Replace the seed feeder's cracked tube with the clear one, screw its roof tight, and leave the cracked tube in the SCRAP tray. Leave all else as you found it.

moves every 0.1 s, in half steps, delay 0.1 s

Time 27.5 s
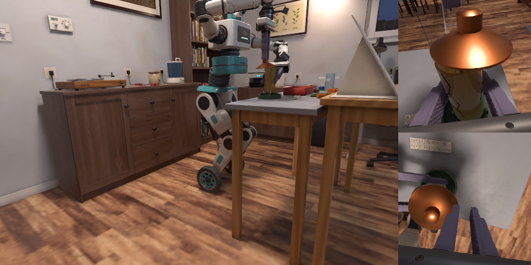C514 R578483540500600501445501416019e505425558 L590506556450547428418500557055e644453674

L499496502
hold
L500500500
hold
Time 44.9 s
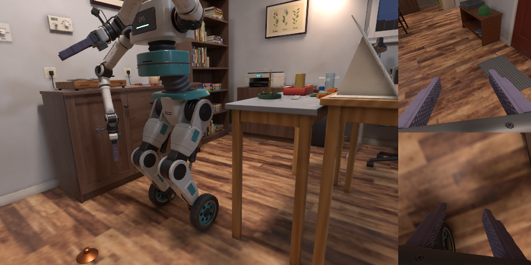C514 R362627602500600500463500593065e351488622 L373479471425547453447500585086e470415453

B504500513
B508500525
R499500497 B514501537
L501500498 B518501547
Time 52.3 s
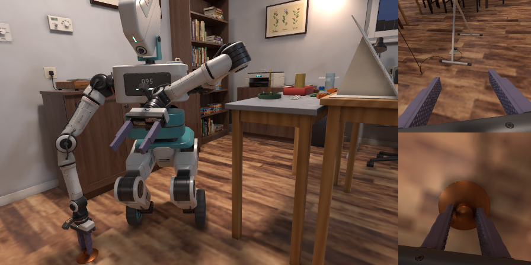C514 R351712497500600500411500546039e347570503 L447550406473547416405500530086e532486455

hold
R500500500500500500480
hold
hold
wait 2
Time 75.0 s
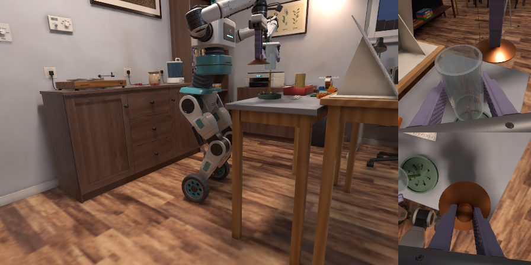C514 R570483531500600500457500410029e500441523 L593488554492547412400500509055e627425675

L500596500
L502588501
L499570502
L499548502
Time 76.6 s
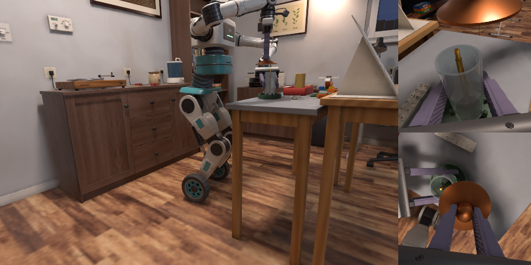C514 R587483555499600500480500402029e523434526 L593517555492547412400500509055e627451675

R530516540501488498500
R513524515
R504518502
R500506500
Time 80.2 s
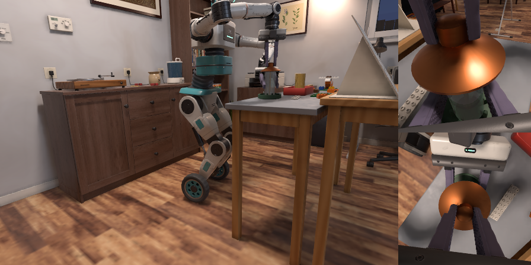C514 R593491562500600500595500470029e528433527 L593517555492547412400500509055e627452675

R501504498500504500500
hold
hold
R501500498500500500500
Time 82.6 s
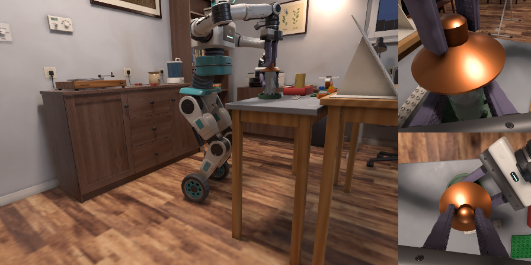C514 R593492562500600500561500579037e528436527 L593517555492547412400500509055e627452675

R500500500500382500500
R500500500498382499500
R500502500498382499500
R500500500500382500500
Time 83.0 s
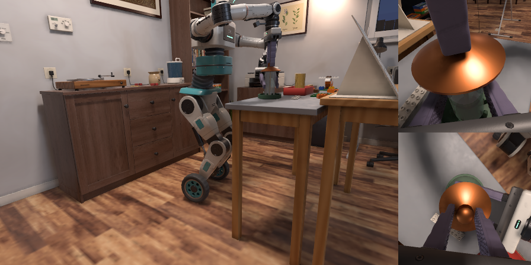C514 R593492562500600500476500597037e528436527 L593517555492547412400500509055e627452675

R500500500500382500500
R500500500499382502500e500498500
R500500500499382502500
R502500501500382500500
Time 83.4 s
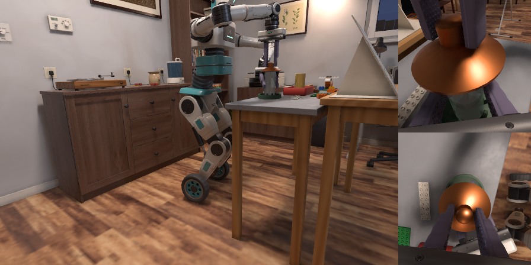C514 R593492562500600500409500541037e528436527 L593517555492547412400500509055e627452675

R500500500500382500500
R500500500500382500500
R500500500500382500500
R501502498498382499500e500498500
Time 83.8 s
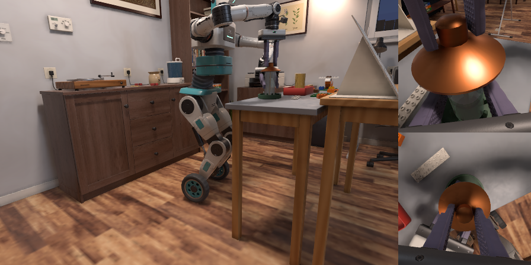C514 R593492562500600501411500454037e528437527 L593517555492547412400500509055e627452675

R501502498498382499500
R500500500500384500500
R500500500499410502483
R500500500500456500500
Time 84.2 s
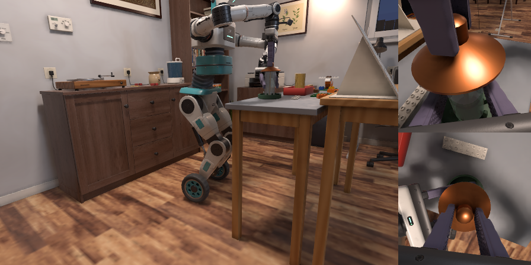C514 R593492562500600500477500403037e528437527 L593517555492547412400500509055e627452675

hold
R500500500500500500500
hold
hold
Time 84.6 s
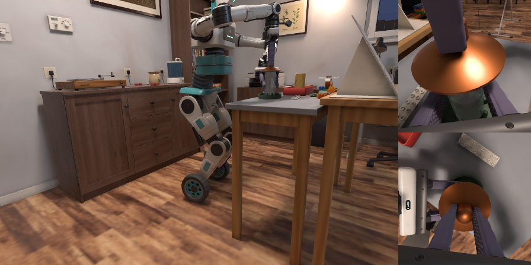C514 R594492562500600500488500401029e528438527 L593517555492547412400500509055e627452675

R500500500500528500500
R500500500500574500500
R500500500500606500500e500494500 Le500504500
R500500500500616500500
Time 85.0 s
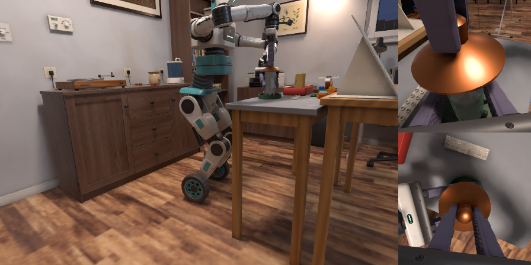C514 R594492562500600500443500418029e528437527 L593517555492547412400500509055e627452675

R500500500500618500500
R500500500502618501500
R500500500502618501500
R500500500501618498500e498494499
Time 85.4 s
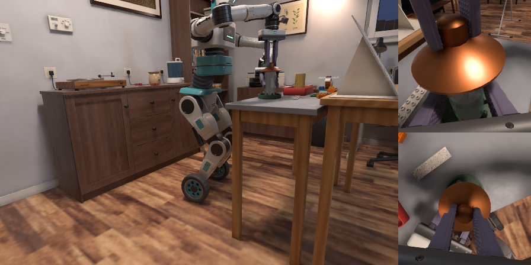C514 R594492562500600500400500493029e528437527 L593517555492547412400500509055e627452675

R500500500501618498500
R500500500501618498500
R500500500501618498500
R500500500501618498500e496494498 Le501502498
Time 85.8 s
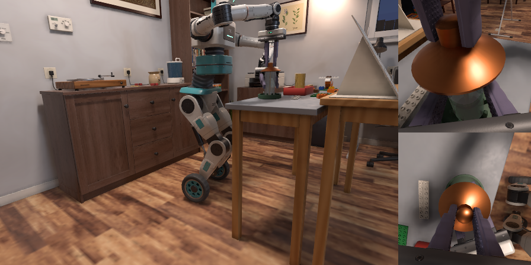C514 R594492562499600500433500574029e528436527 L593517555492547412400500509055e627452675

R500500500501618498500
R500500500501618498500
R500500500501618498500
R500500500501618498500
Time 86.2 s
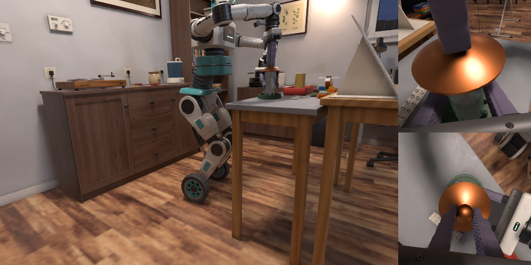C514 R594492562499600500516500599029e528436527 L593517555492547412400500509055e627452675

R500502500501618498500e496496498
R500502500501616498500
R500502500501616498500
R500502500501618498500e497494501
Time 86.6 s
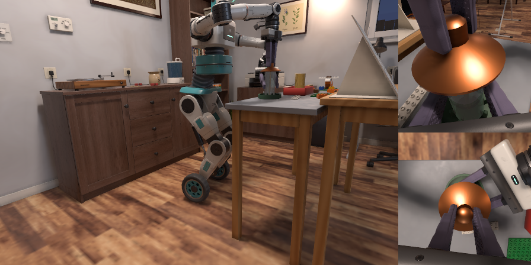C514 R594492562500600500587500550029e528435527 L593517554492547412400500509055e627452675

R500502500501618498500
R500502500501618498500
R500502500501592498500
R500502500501544498500
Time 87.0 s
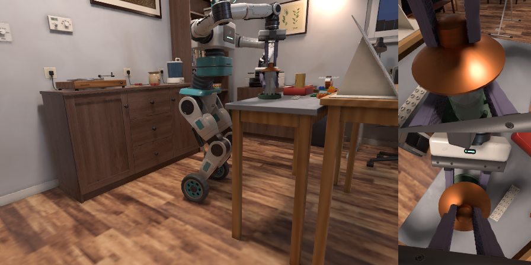C514 R594492562500600500595500470029e528434527 L593517555492547412400500509055e627452675

hold
hold
R500500500501500498510
R500500500501500498508
hold
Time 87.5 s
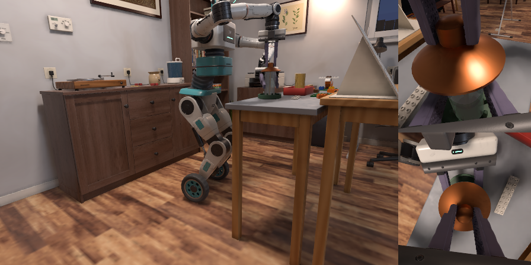C514 R594492562500600500594500465029e528434527 L593517555492547412400500509055e627452675

hold
R501500498500492500500
R501502498500450500500
R501500498500406500500
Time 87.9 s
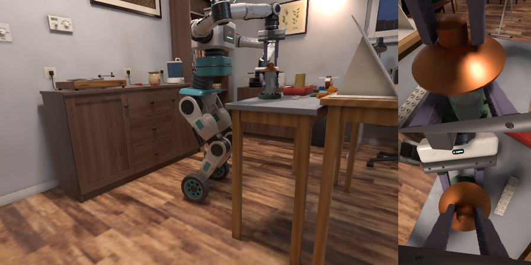C514 R593492562500600500596500473037e528434527 L593517555492547412400500509055e627452675

R500500500500386500500
R502500501500382500500
R502500501500382500500
R501500498498382499500
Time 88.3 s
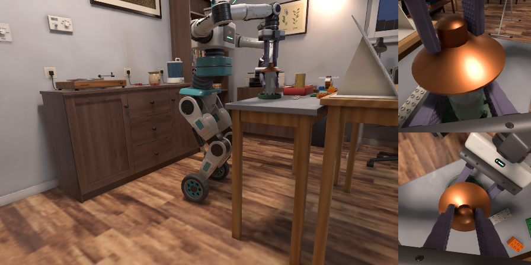C514 R594492562500600500584500555037e528436527 L593517555492547412400500509055e627452675

R500502500498382499500e498500499
R500502500500382500500
R500500500500382500500
R498500499500382500500
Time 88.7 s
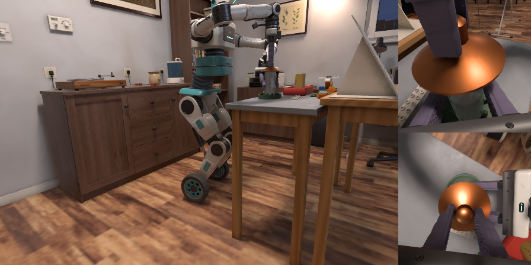C514 R594492562500600500509500600037e528436527 L593517555492547412400500509055e627452675

R500500500499382502500
R501500498497382501500
R501500498500382500500e498498499
R500500500500382500500
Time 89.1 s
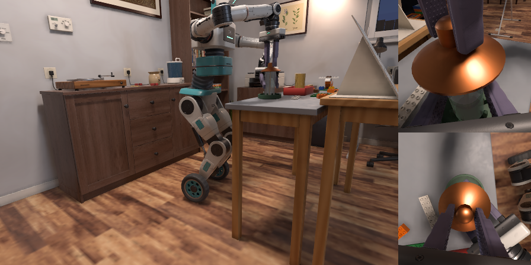C514 R594492562500600500428500569037e528437527 L593517555492547412400500509055e627452675

R500502500500382500500
R500502500500382500500
R501500498500384500500
R500500500500382500500
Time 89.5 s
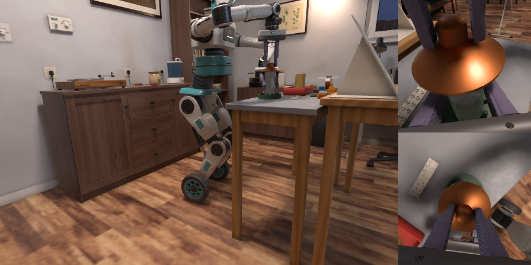C514 R593492562500600500401500487037e528438527 L593517555492547412400500509055e627452675

R500500500498382499500
R500500500498382499500
R500500500499382502500e502496501 Le502502501
R500500500499390502483
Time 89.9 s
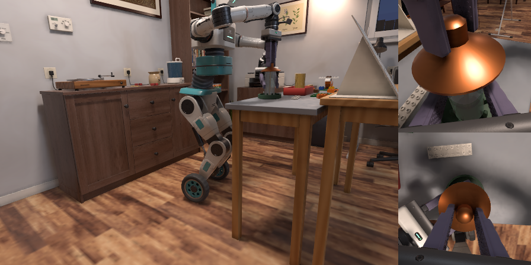C514 R593492562500600500449500414037e528438527 L593517555492547412400500509055e627452675

R503500499500432500500
R500500500
hold
R500500500500500500500
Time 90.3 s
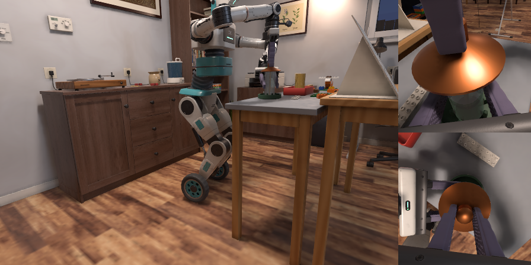C514 R594492562500600501488501401029e528438527 L593517555492547412400500509055e627452675

hold
R500500500500508500500
R500500500500550500500
R500500500500594500500
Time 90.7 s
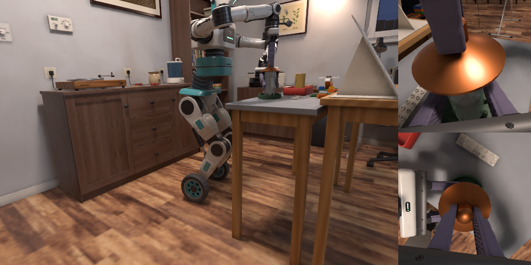C514 R594492562500600500472500404028e528438527 L593517555492547412400500509055e627452675

R500500500500614500500
R500500500500618500500
R500500500500618500500e498494499
R500500500500616500500
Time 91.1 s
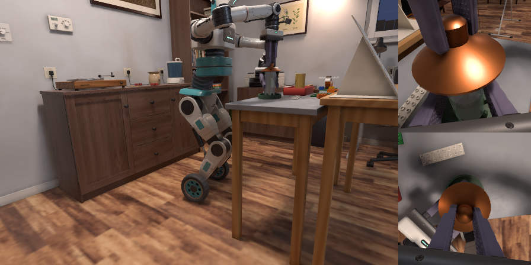C514 R594492562500600500408500461028e528438527 L593517555492547412400500509055e627452675

R500500500500618500500
R500500500503618499500
R500500500503618499500e496496498
R500500500501618498500
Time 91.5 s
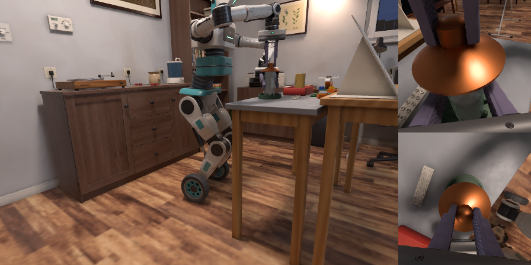C514 R593492562500600500412500547028e528437527 L593517554492547412400500509055e627452675

R500502500501618498500
R500502500501618498500e496494500
R500502500501618498500
R500502500501618498500
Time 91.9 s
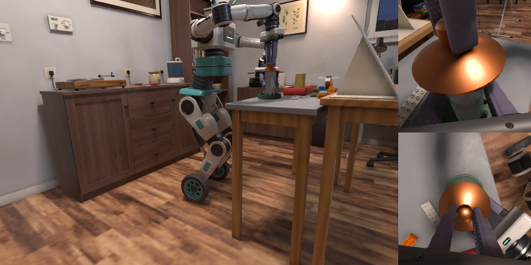C514 R593492562500600500482500598028e528436527 L593517555492547412400500509055e627452675

R500502500501618498500
R501502498501618498500
R501502498501618498500
R501502498501618498500
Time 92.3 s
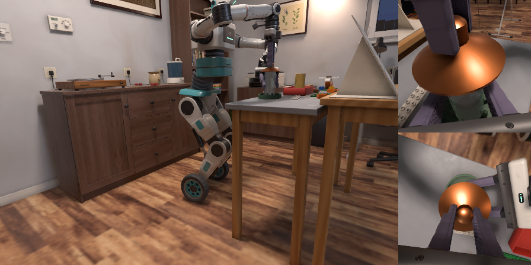C514 R593492562500600500566500575028e528436527 L593517555492547412400500509055e627452675

R501502498501618498500e496492498
R501502498501618498500
R501502498501618498500
R501502498501610498500
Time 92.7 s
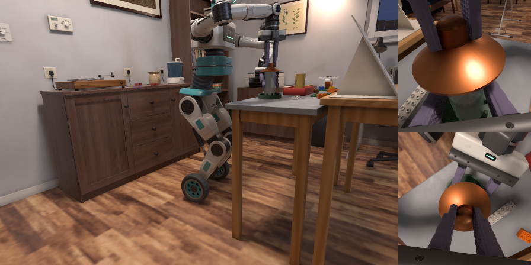C514 R594492562499600500600501495028e528435527 L593517555492547412400500509055e627452675

R501502498501568498500
hold
hold
R501502498501500498500
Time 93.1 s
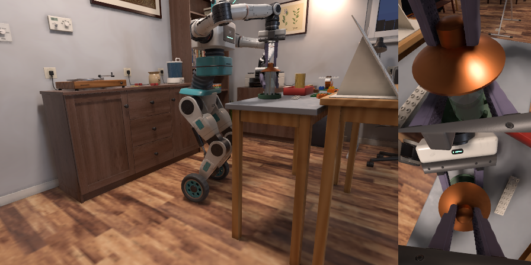C514 R594492562499600500594501466028e528435527 L593517555492547412400500509055e627452675

R501502498501500498510
R501502498501500498508
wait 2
R500500500501492498500
R500498500500452500500
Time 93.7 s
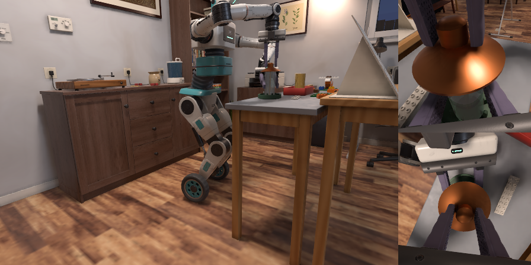C514 R594493562500600500594500466036e528435527 L593517555492547412400500509055e627452675

R500498500500408500500
R502500501500390500500
R500502500500388500500e500498500
R500500500500386500500
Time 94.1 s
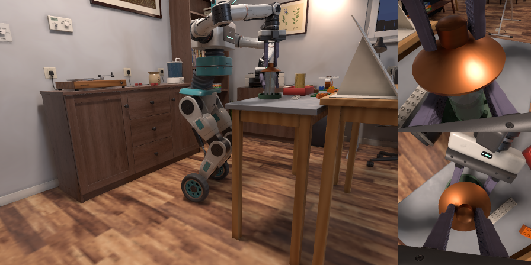C514 R594492562500600500595500532036e528436527 L593517555492547412400500509055e627452675

R500500500498386499500
R500502500498388499500
R500500500500388500500
R501500498500386500500
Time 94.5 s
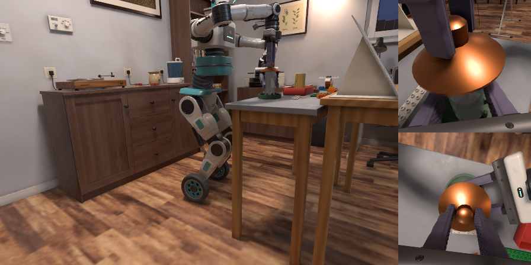C514 R593492562500600500537500593036e528436527 L593517555492547412400500509055e627452675

R501500498500386500500
R500500500500388500500
R500500500498388499500e500496500 Le500504500
R500500500498386499500
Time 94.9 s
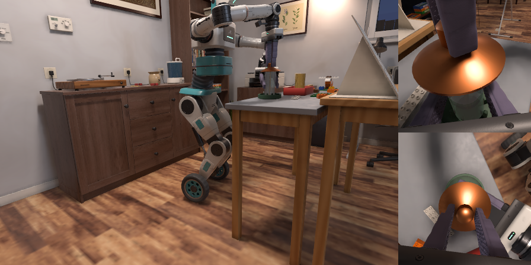C514 R594492562500600500454500589036e528437527 L593517555492547412400500509055e627452675

R500500500499386502500
R500502500499388502500
R501502498500388500500
R501500498500386500500
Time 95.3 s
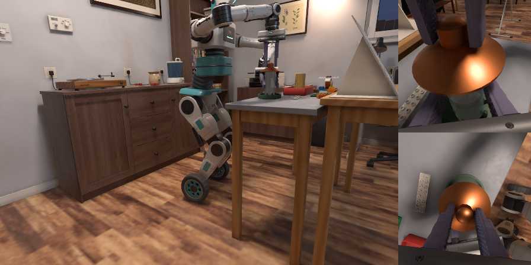C514 R594492562500600500403500523036e528438527 L593517555492547412400500509055e627452675

R500500500500386500500
R500500500500388500500
R500500500498396499483e500498500
R500500500498434499500
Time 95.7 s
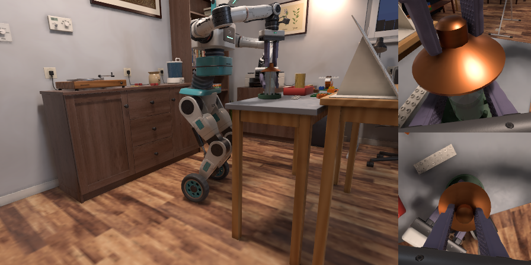C514 R594492562500600500419500442036e528438527 L593517555492547412400500509055e627452675

hold
hold
R500502500500508500500
R500502500502550501500 L501506503
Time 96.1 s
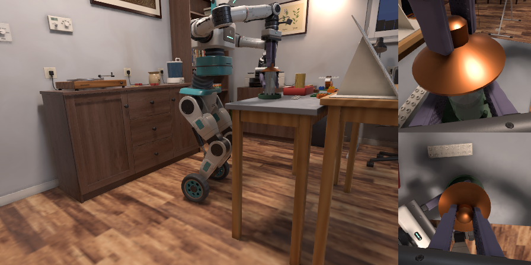C514 R594492562500600500431500427029e528438527 L593517555492547412400500509055e627452675

R500502500502594501500 L501508503
R500502500502612501500 L501510503
R500502500502616501500e498492499 L501512503e501506503
R500502500502616501500 L500514504e499512502
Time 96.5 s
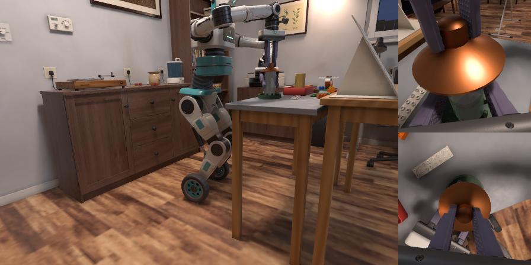C514 R594492562500600500401500488029e528437527 L593517555492547412400500509055e627452675

R500502500503616499500 L500516504e499510502
R500502500503618499500 L500518504
R501502498503618499500 L500520504
R500502500501616498500
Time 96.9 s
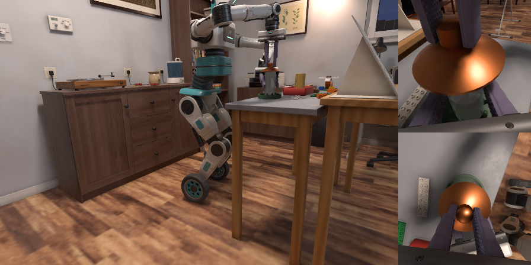C514 R594492562500600500428500570029e528437527 L593517555492546412400500509055e627453675

R500502500501616498500
R500502500500616500500
R500502500502616501500e498496499
R500502500503616499500
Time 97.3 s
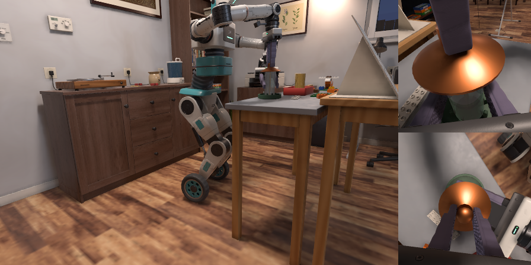C514 R594492562500600500509500600029e528436527 L593517555492546412400500509055e627453675

R500502500501618498500
R500502500503618499500
R500502500503614499500e497494501
R500502500503602499500
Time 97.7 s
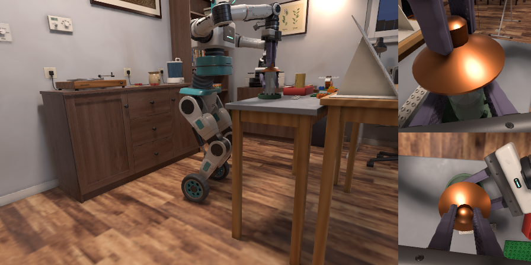C514 R594492562500600500583500556029e528435527 L593517555492546412400500509055e627453675

R500502500503588499500
R500502500501572498500
R500502500501558498500
R500502500503548499500
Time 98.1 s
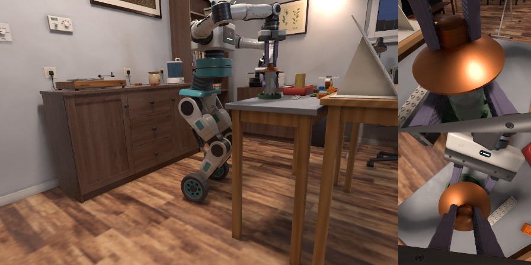C514 R594492562500600500600500497029e528435527 L593517555492546412400500509055e628453675

R500502500503542499500
R501502498500534500500
R499502497500526500500
R499502497500516500500
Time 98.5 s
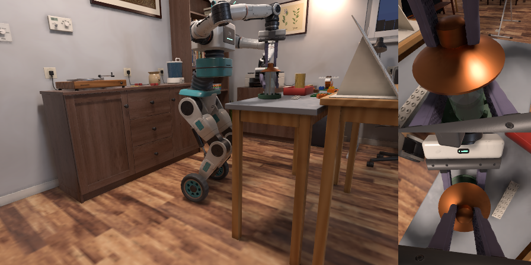C514 R594492562500600500596500470029e528435527 L593517555492546412400500509055e627453675

hold
hold
R501502498500502500519 L501510503
L502502501503500499531
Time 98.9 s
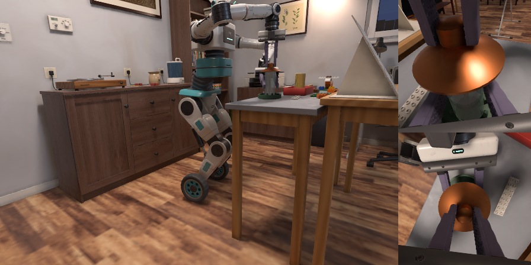C514 R594492562500600500594500467028e528435527 L593517555492546412400500510055e628453675

L500500500
hold
hold
hold
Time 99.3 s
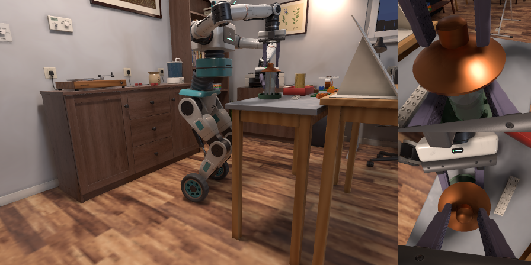C514 R594493562500600500594500466048e528435527 L593517555492547412400500510078e628452675

R500500500
R500496500 L501498503
R500476500 L504490524
R498454499500500500505 L506484549
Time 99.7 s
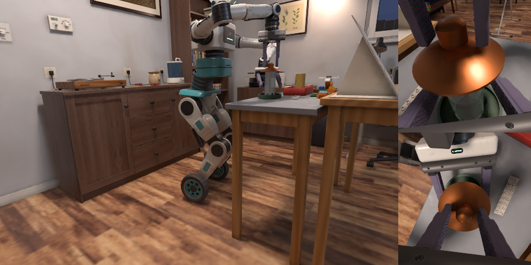C514 R594492562500600500594500466048e528434527 L593516555492547412400500510086e628451677

R492440489 L505474569499500502503
R481434475500500500517 L507466579499500502510
R466444455 L508458583500500500500
R456458442500500500521e446480488 L508452583500500500514
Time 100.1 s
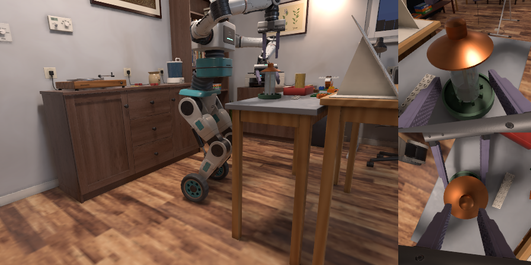C514 R591478558500600500594500466060e523430526 L595510571492547412400500509086e634445692

R460472448 L504458566
R472482465 L503470546
R486492482499500502500 L502486523
R496498494
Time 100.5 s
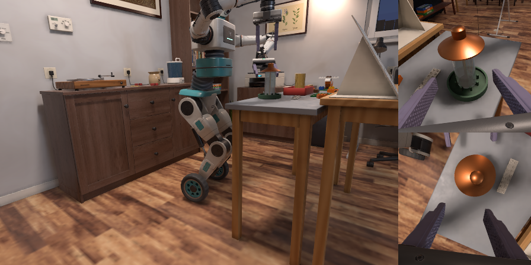C514 R583473549501600501594500466070e515428525 L596502584492547412400500509100e635438703

L500500500
hold
hold
hold
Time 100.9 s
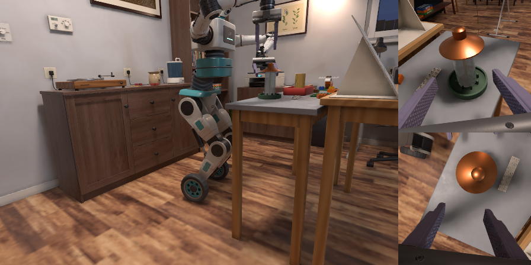C514 R583473548500600500594500466070e515428525 L596501584492547412400500509100e635438703

hold
hold
hold
hold
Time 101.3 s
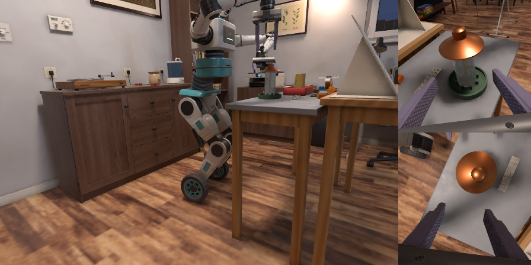C514 R583473548500600500594500466070e515428525 L596501584492547412400500509100e635438703

hold
hold
hold
hold
